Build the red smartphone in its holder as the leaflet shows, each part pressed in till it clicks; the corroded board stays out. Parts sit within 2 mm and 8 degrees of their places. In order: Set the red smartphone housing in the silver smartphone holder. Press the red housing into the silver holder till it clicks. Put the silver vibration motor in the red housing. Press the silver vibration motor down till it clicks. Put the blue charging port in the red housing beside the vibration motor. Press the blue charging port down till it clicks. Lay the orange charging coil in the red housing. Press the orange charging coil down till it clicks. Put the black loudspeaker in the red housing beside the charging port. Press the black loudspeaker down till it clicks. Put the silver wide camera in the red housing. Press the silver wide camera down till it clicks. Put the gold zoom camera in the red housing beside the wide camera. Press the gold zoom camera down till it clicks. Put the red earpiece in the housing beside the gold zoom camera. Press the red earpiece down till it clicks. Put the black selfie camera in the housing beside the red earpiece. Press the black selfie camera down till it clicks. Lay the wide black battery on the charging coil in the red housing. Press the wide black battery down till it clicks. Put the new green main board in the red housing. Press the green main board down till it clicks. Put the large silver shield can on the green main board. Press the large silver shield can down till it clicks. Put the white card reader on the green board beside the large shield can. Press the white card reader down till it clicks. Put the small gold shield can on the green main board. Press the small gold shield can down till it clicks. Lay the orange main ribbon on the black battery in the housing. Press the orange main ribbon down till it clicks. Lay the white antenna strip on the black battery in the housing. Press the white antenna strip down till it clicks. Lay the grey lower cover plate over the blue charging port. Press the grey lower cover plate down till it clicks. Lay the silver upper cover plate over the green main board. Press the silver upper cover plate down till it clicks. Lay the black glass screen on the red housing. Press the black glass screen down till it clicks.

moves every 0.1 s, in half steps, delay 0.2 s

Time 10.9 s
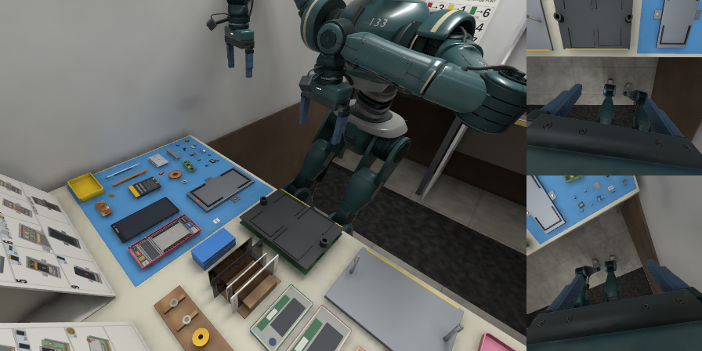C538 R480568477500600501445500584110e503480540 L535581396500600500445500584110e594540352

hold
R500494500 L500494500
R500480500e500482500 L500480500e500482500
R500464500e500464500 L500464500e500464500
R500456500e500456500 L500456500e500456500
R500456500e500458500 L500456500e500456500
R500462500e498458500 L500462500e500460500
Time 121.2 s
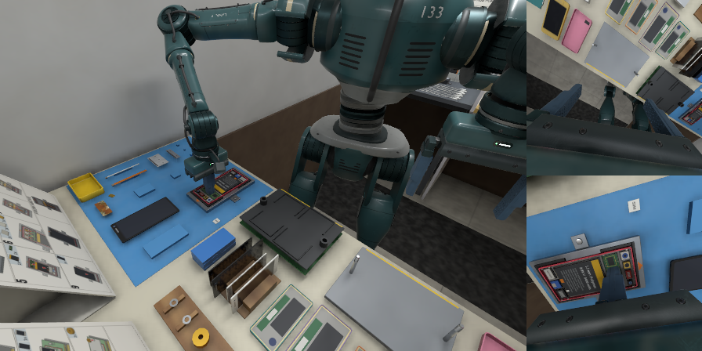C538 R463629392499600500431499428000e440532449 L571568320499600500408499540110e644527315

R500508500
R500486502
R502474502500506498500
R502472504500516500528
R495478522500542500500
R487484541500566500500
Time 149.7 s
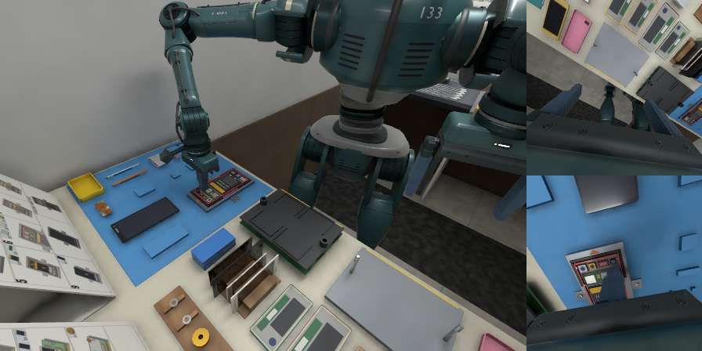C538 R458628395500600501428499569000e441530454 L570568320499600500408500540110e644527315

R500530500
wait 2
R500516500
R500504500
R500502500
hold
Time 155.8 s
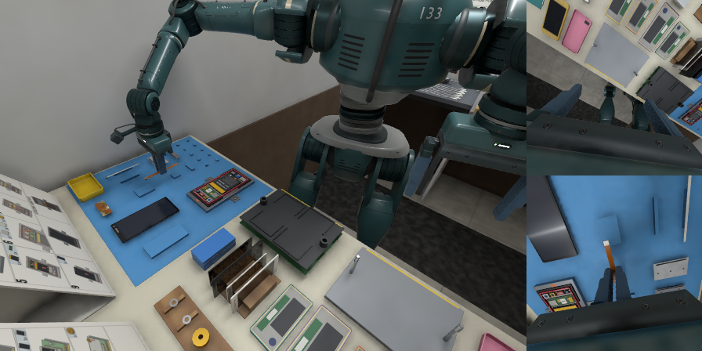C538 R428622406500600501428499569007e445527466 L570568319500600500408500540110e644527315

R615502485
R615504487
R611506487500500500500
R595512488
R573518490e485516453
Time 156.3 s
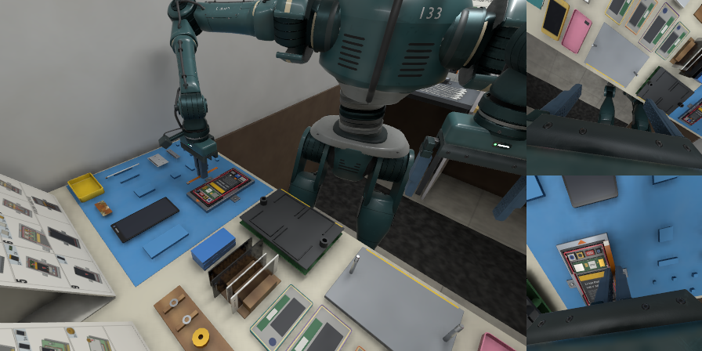C538 R459622402500600500428500569007e445527465 L570568319500600500408500540110e644527315

R544522495e488510461
R520520495
R506514500
hold
hold
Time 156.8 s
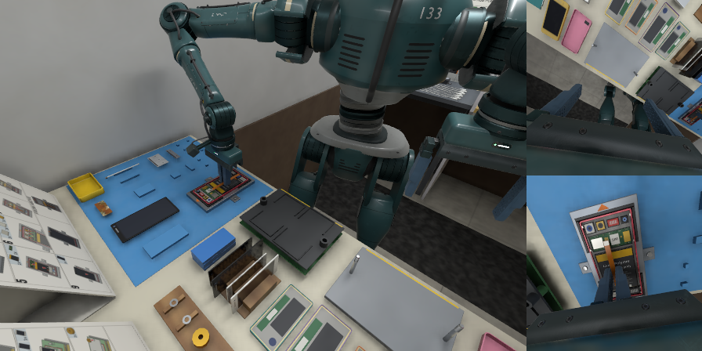C538 R473627400500600500428500569007e441531455 L570568319500600500408500540110e644527315

hold
hold
R498500498
hold
hold
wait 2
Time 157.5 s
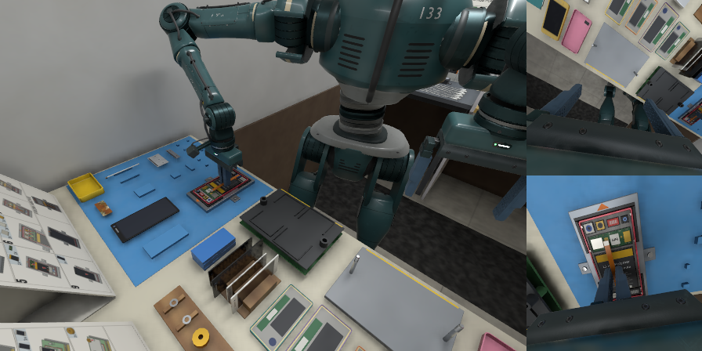C538 R473627400500600500428500569007e441531454 L570568319500600500408500540110e644527315

R500502500
R500504500
hold
R500502500
R500502500500500500506
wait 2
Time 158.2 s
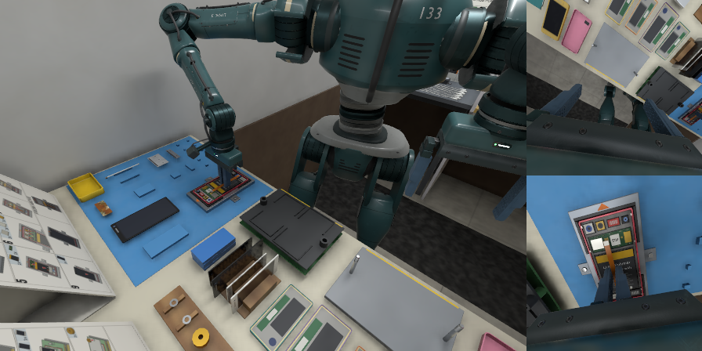C538 R473628400500600500428500569007e441531454 L570568319500600500408500540110e644527315

hold
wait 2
R498496500
R498492500
hold
hold
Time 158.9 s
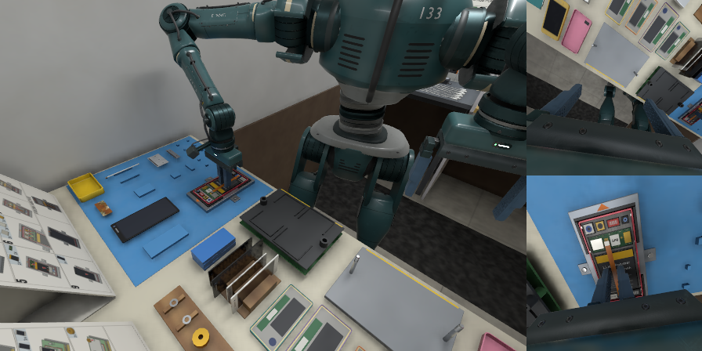C538 R473627400500600500428500569013e441531454 L570568319500600500408500540110e644527315

hold
R500498500500500500487
hold
R500500500
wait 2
R500502500
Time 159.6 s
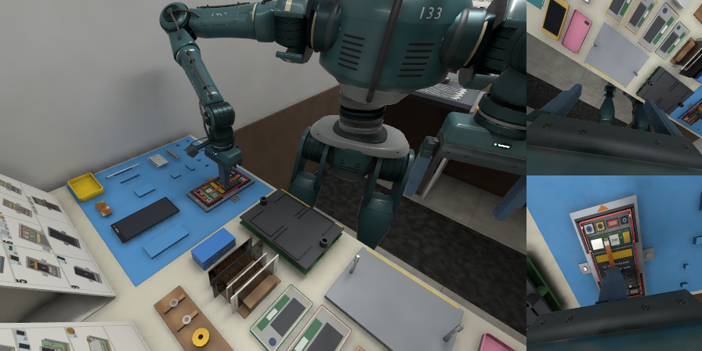C538 R473627400500600500428500569000e441531455 L570568319500600500408500540110e644527315

R500504500
R500504500
R500506500
R500512500
R500518502
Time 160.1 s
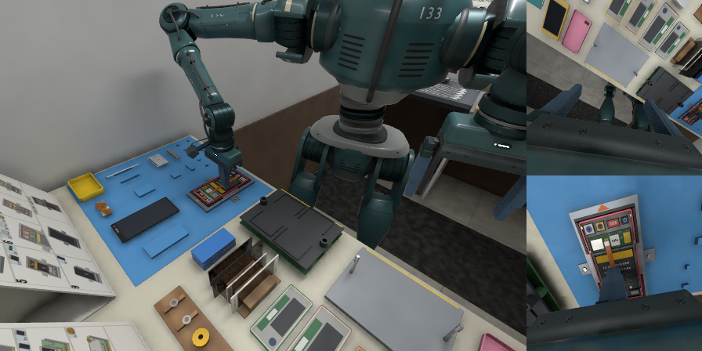C538 R473627400500600500428500569000e441531454 L570568319500600500408500540110e644527315

R500522502
R500526502
R500528502
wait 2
R500508502
R500490502
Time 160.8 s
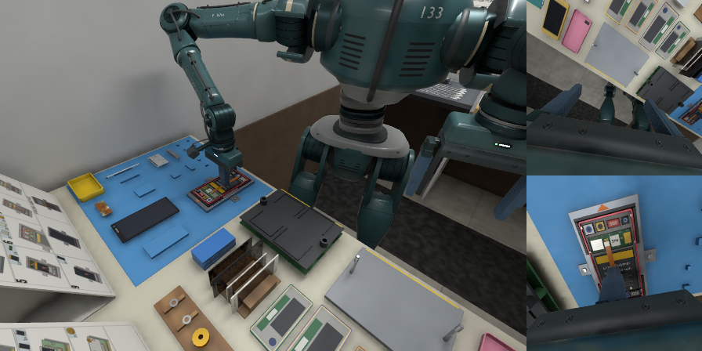C538 R473628400499600500427499569000e441531453 L571568320499600500408500540110e644527315

R498478502
R490470501500500500514
R466476504
R436484506
R407492510
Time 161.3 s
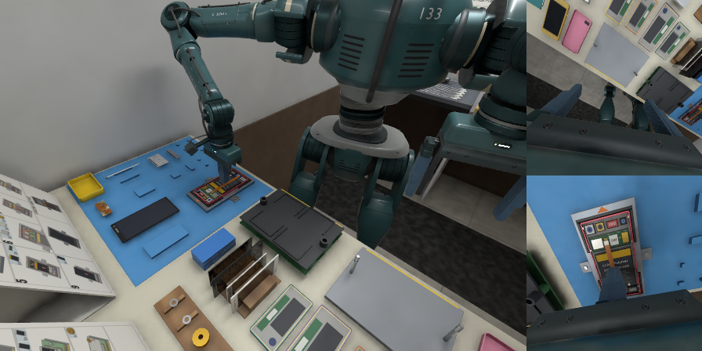C538 R472624400500600501428500569000e442530457 L570568319500600500408500540110e644527315

R393496513
R387498513
R385500513
R385500513500500500500
R385500513
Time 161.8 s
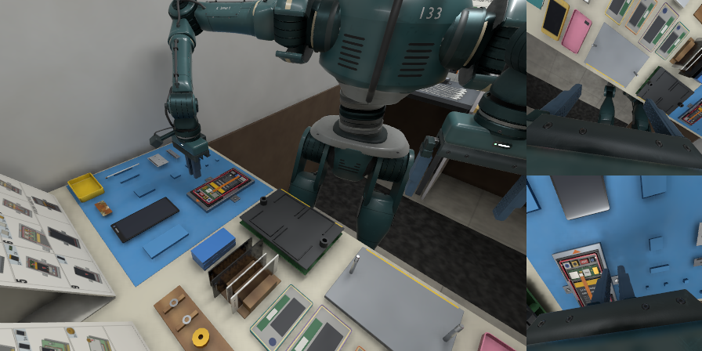C538 R447622403500600501428499569014e445527466 L570568319500600500408500540110e644527315

R387500513
R385500513
R387500513
R385502513
R385504513e480512439
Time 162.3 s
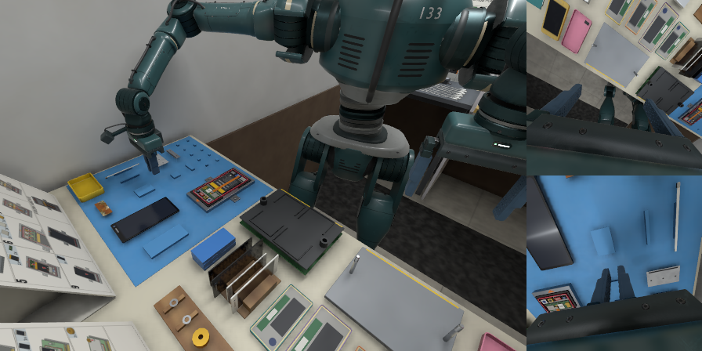C538 R416622406501600501428500569014e444527463 L570568319500600500408500540110e644527315

R387506513e482514427
R399512510e487526421
R423522509e493538423
R455524507e499530444
R480522503
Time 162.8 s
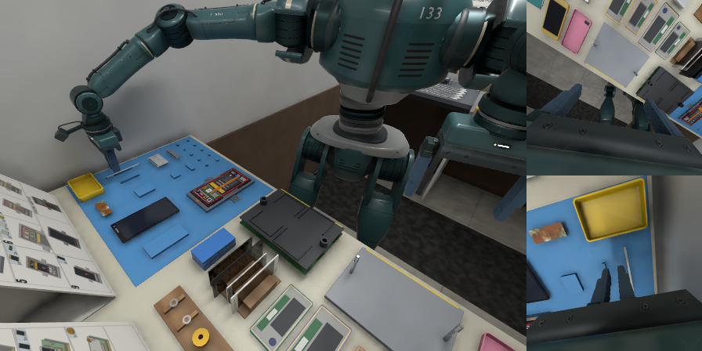C538 R386623409501600501428500569014e440532446 L570568319500600500408500540110e644527315

R492514502
hold
R500502502
hold
hold
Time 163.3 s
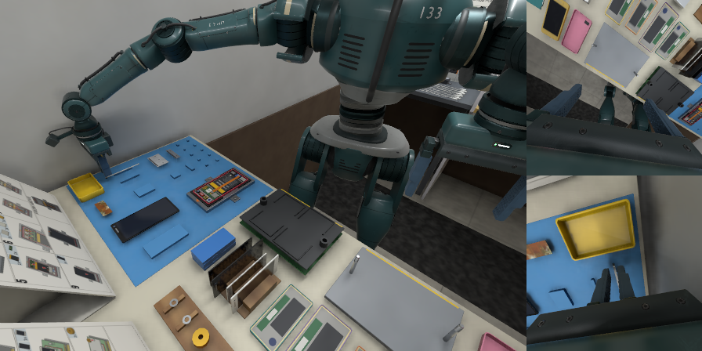C538 R380628410500600501428499569014e440537437 L570568319500600500408500540110e644527315

hold
R500510500
R500520502
R500518500
R500512500
R500506500
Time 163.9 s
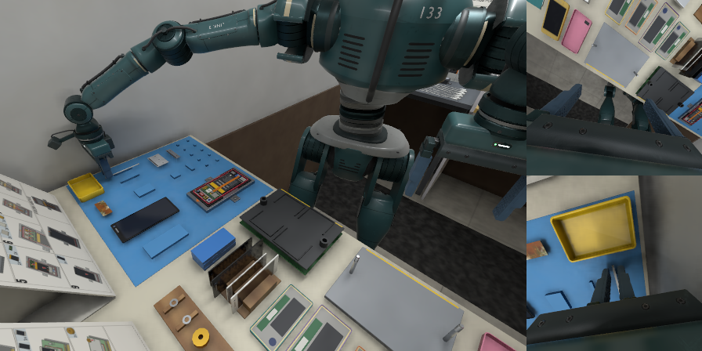C538 R380630411500600502428499569014e440539436 L570568319500600500408500540110e644527315

hold
hold
R500500500500500500497
hold
R500500500500500500497
hold
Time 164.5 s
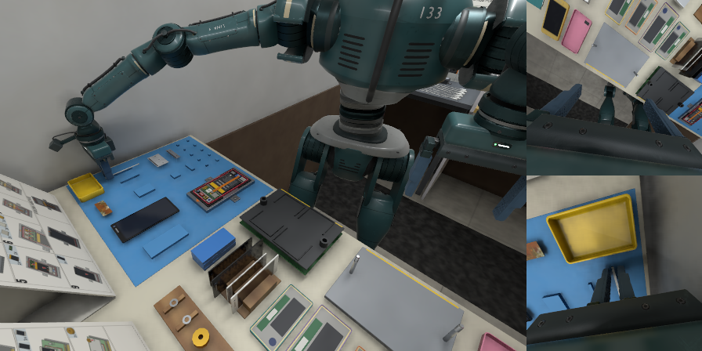C538 R380631411500600501428499569012e440540435 L570568319500600500408500540110e644527315

R500500500500500500497
hold
R500500500500500500497
hold
hold
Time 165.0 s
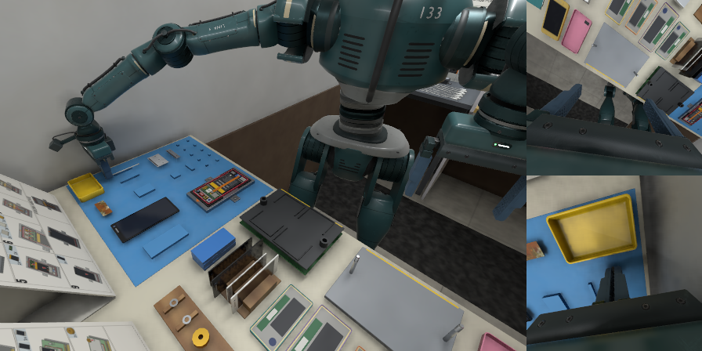C538 R380631411500600501428499569004e440540435 L570568319500600500408500540110e644527315

R500488500500500500507
R504474498
R526462496
R553458491
R581468487
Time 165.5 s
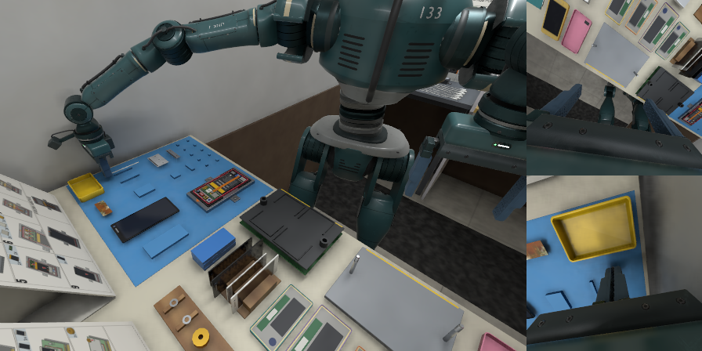C538 R380629410500600501428499569003e440538437 L570568319500600500408500540110e644527315

R605482482
R618494479
R620498477
R622502477
R621502479
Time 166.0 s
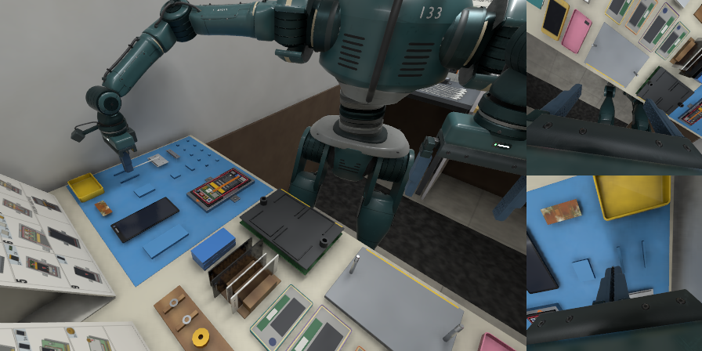C538 R403622407499600501428499569003e442528458 L570568319500600500408500540110e644527315

R624502478
R622502477
R622502477
R619504479
R603512482
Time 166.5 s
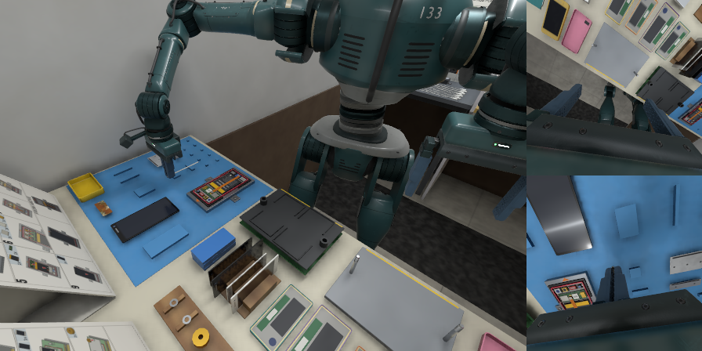C538 R436622401499600501428499569003e444527464 L570568319500600500408500540110e644527315

R581518487
R553522491
R524522495498498500500e491502477
R506514498
R500504498500500500500
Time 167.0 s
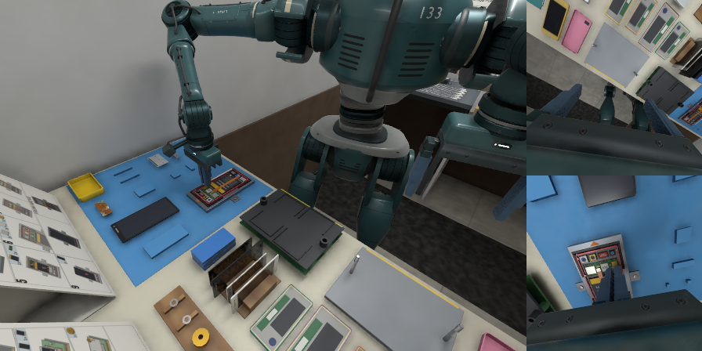C538 R460625397500600501428499569003e442530457 L570568319500600500408500540110e644527315

hold
hold
R500502500
R500504500
R500504500
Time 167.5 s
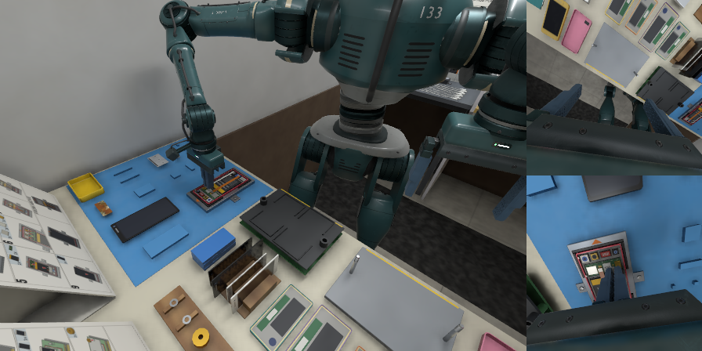C538 R461627396500600500427500569003e441529455 L570568319500600500408500540110e644527315

hold
R500502500
R500502500500500500510
R500500500500500500506
hold
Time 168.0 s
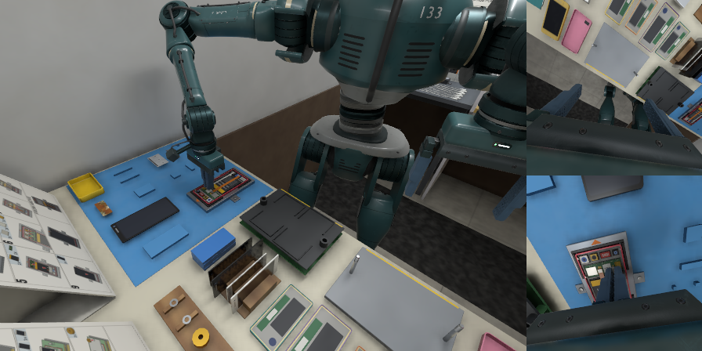C538 R461628396500600500427500569003e441530455 L570568319500600500408500540110e644527315

hold
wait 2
R500496500
R500492502
R507492508
R517494517500500500491
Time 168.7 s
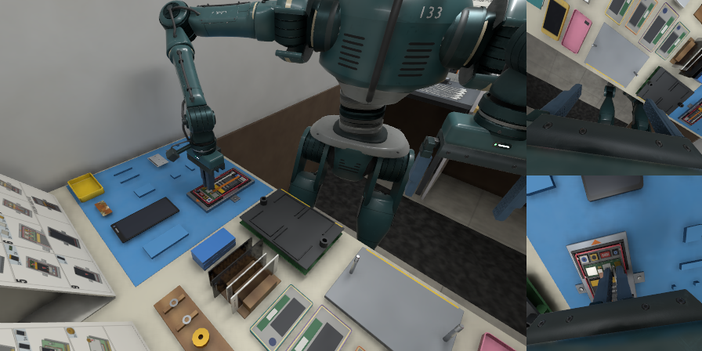C538 R461627396500600500427500569009e441529455 L570568319500600500408500540110e644527315

R524496526
R528500530500502500500
R526502528
R521504521
R511506511
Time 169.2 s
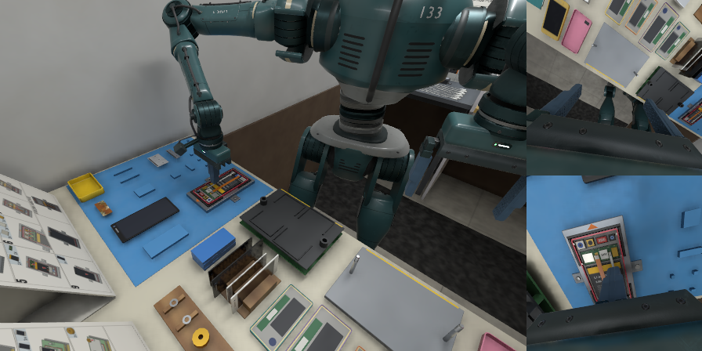C538 R466626401500600500428500569000e443529459 L570568319500600500408500540110e644527315

R502508504
R500508500
R500508500
R500512500
R500518500
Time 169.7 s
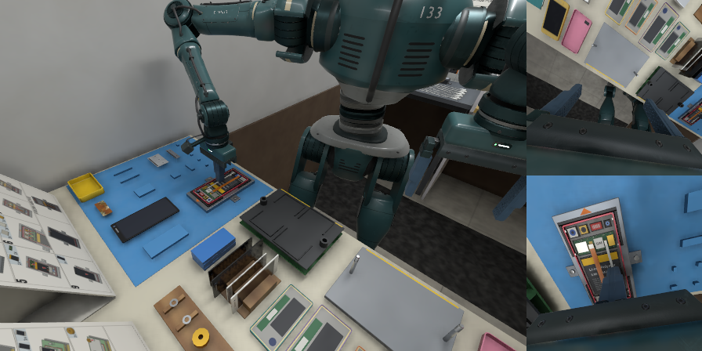C538 R469628404500600500428500569000e443529460 L570568319500600500408500540110e644527315

R500522500
R500528500
hold
hold
hold
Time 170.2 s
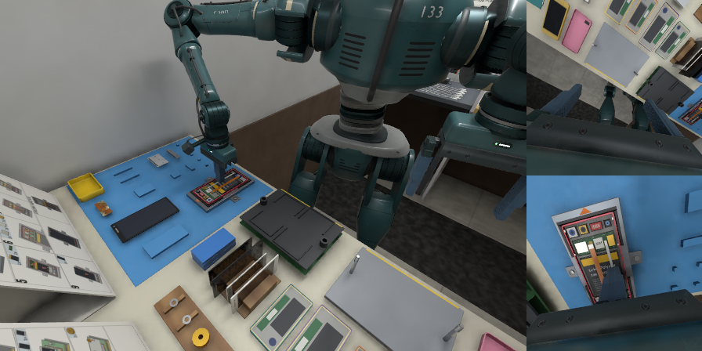C538 R469628404499600500428499569000e443529459 L571568320499600500408499540110e644527315

hold
R500508500
R498490500
R496478502
R491470509500500500540
R470476526500500500540
R445484545500500500540
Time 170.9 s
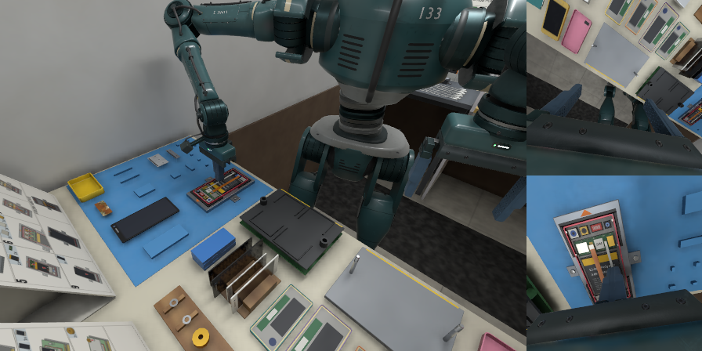C538 R468626404500600501428500569000e443529461 L570568319500600500408500540110e644527315

R422492565500500500540e543480585
R409496579500500500540e547484579
R403498582500500500540e548484569
R403500582500500500540e539486550
R403504582500498500534e532490538
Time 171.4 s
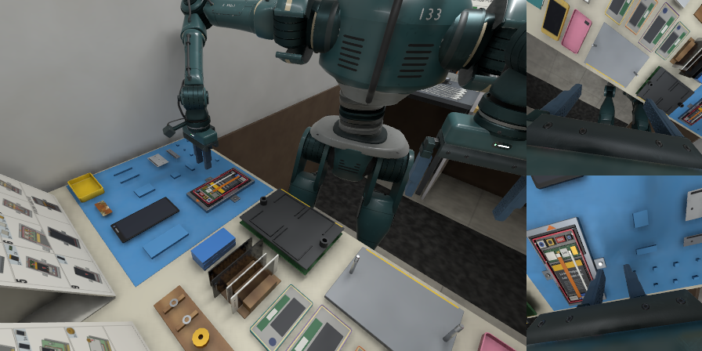C538 R452622418500600501428499569038e453524480 L570568319500600500408500540110e644527315

R405506578e521494523
R418512569
R435518554
R460524534
R481522515
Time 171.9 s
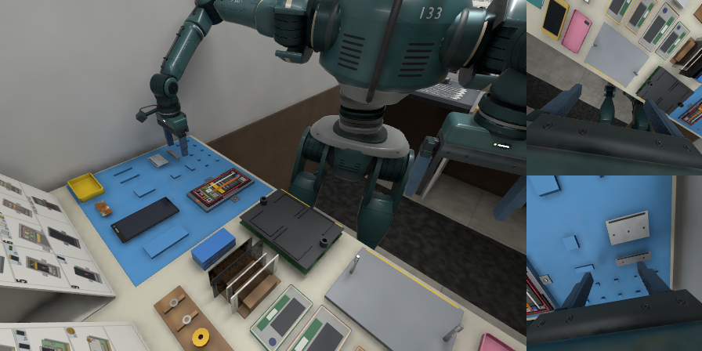C538 R427623439501600500428500569081e460522488 L570568319500600500408500540110e644527315

R494514504
hold
R500500500
hold
R500502500
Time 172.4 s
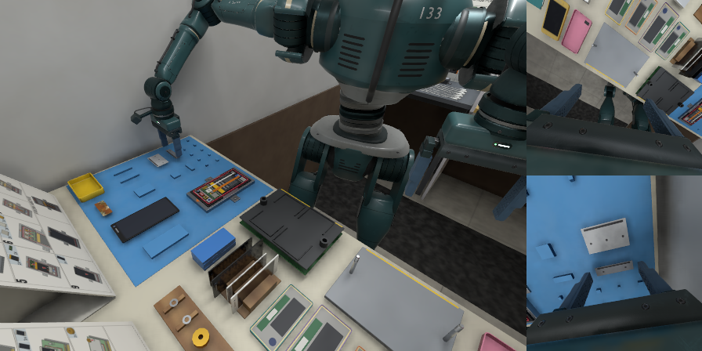C538 R421627444500600501427500569081e458522486 L570568319500600500408500540110e644527315

R500512500
R500520500
R500518500
R500512500
R500506500
R500504500
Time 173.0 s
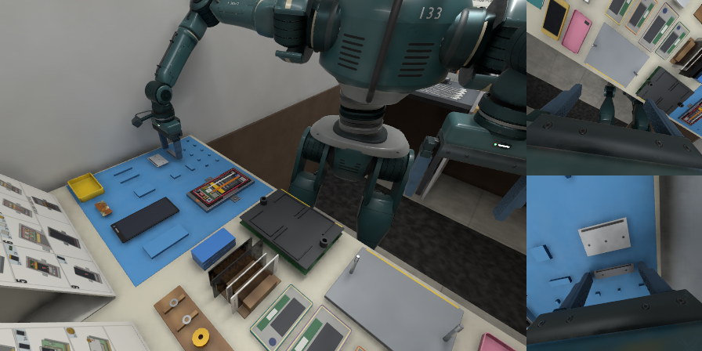C538 R421630444500600501427500569081e456523485 L570568319500600500408500540110e644527315

hold
hold
R500500500500502500497
hold
R500500500500500500497
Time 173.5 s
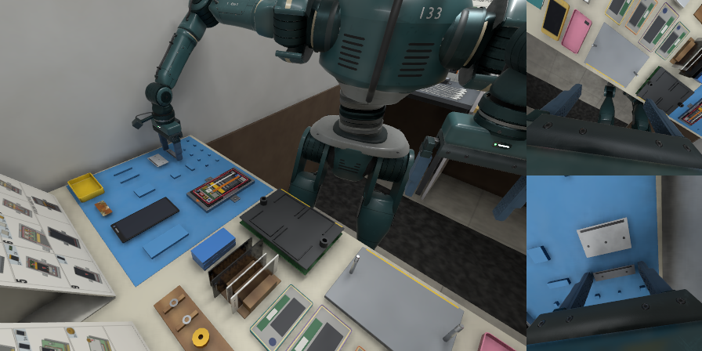C538 R421631444500600501427500569081e456523484 L570568319500600500408500540110e644527315

hold
R500500500500500500497
hold
R500500500500500500497
hold
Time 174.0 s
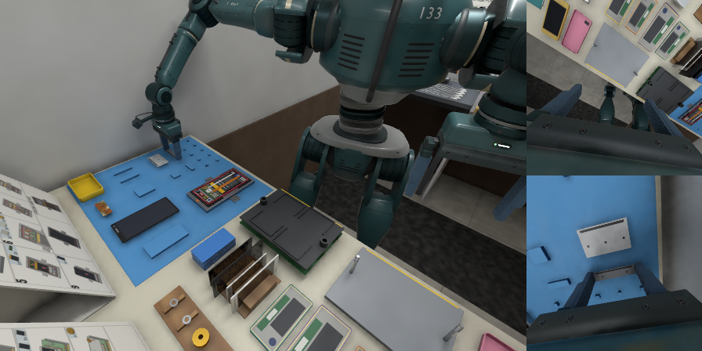C538 R421631444500600501428500569072e456523484 L570568319500600500408500540110e644527315

R500500500500500500497
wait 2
R500488500
R504474498
R523462489e522492525
R548458475e526492530
R575468459e517492517
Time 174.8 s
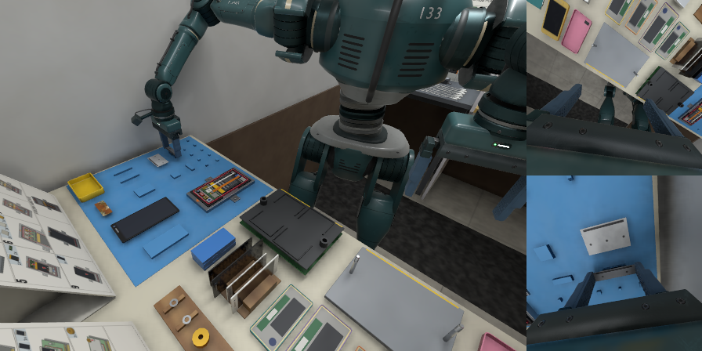C538 R422628444500600501428500569070e457522486 L570568319500600500408500540110e644527315

R594484446e506494506
R604494440e494502494
R606498440e485506485
R606502442e474508472
R606502440e463514456
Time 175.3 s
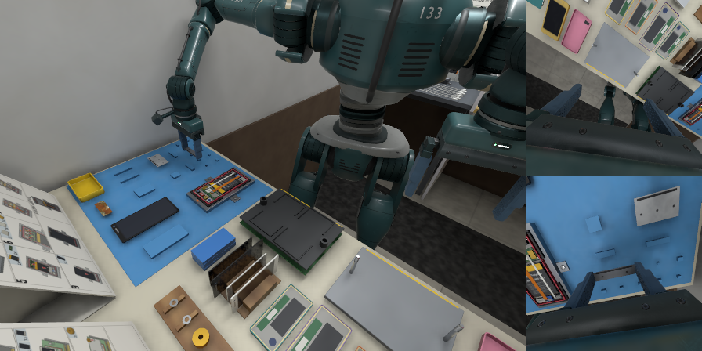C538 R445622431500600501428499569070e460521489 L570568319500600500408500540110e644527315

R606502440e454518441
R602504442e449522423
R587510451e449522413
R570518462
R546522477
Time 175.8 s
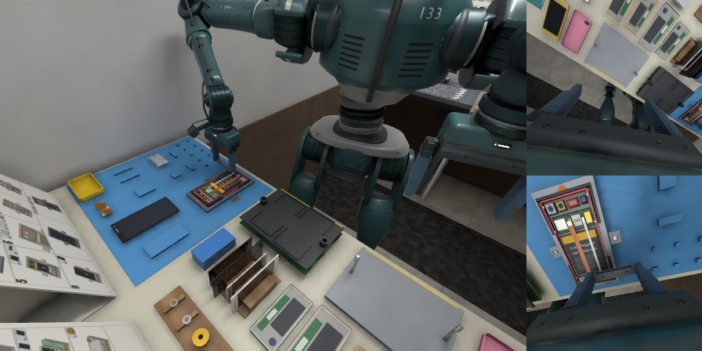C538 R473622415500600500428500569070e450525475 L570568319500600500408500540110e644527315

R519520489
R506512496
hold
hold
hold
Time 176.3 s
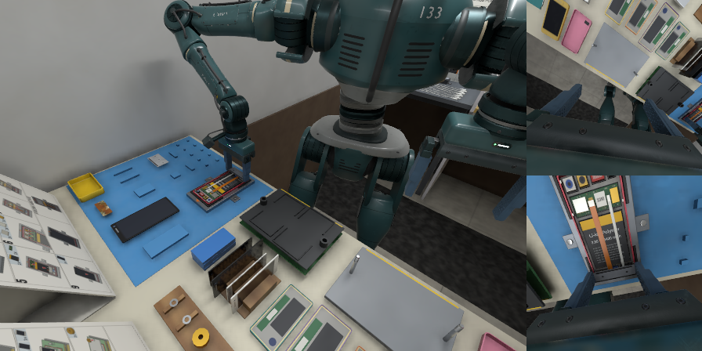C538 R482627411500600500428500569070e443530460 L570568319500600500408500540110e644527315

R498504500
hold
R498504500
hold
R500502500
R500502500500500502505
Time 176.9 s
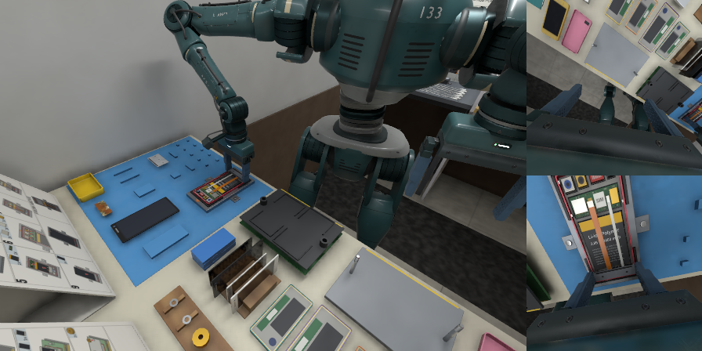C538 R481627411500600500428500569070e443530460 L570568319500600500408500540110e644527315

hold
hold
hold
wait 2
R500496500
R500492500
